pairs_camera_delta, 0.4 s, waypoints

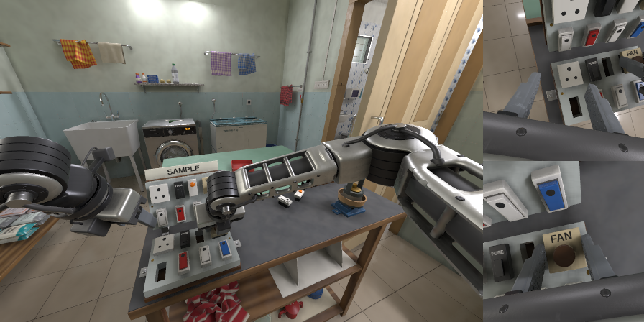R -69 184 464, -17 62 77, 94 -13 31, 46. L -229 131 351, 4 57 82, 100 3 -8, 59. Base. Camera 408, 0 -92 -39

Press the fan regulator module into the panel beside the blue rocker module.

R: position x=+1 y=+21 z=+8 grip=-10 | base forward=+0 left=+0 turn_left=+0.0
